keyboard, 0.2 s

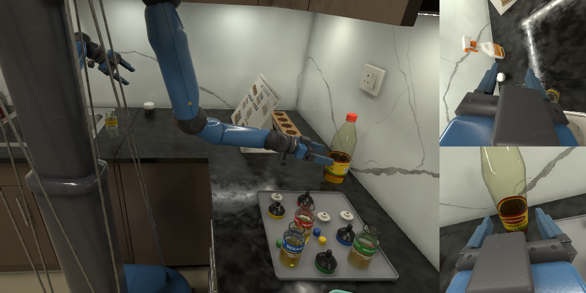R 424 504 885, 97 24 -2, -2 0 -100, 94. L -394 322 1205, 61 67 42, -24 67 -71, 60. Base. Camera 616, 2 48 88, 100 -5 0

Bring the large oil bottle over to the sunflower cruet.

R> d26 s1
